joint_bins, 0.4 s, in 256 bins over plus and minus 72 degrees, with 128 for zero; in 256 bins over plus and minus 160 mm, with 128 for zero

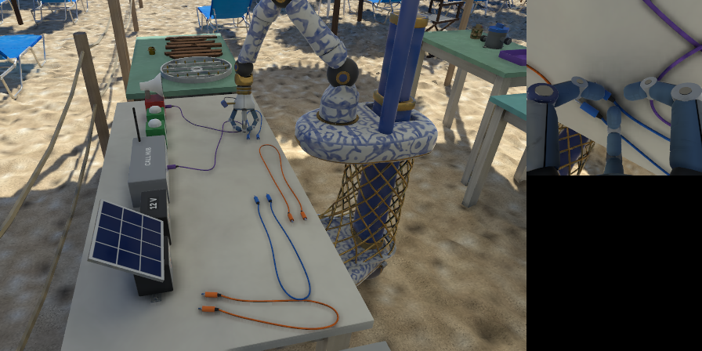R joints 21 34 -13 123 42 38 30, 398 -131 22, 7 30 -95, -16 -94 -30, 25, tips 0 -21 133, 18 10 132, -18 10 132. Torso joints 522. Base. Camera 656 1270 735, -20 -82 -54, -97 23 1

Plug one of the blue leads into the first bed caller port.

128 128 128 128 128 127 128 41 128 133 130 128 128 128 128 128 128 128 128 128 128
